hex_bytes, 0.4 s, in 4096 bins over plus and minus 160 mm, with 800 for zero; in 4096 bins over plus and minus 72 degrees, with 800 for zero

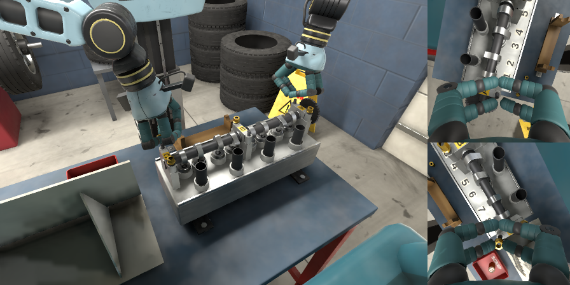R -86 317 367, 29 96 0, -2 1 -100, 0, tips 19 -6 109, 19 7 108, -19 13 109, -19 -13 109. L 195 318 525, -22 96 -19, -68 -1 73, 0, tips 19 6 109, 19 -7 109, -19 -9 108, -19 10 108. Base. Camera 509, 0 66 75, 100 0 0

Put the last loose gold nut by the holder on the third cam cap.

802808808800800800FFF8008008008008008008008008008008008007F97F88118088017F7FFF800800800800800800800800800800800800800800800
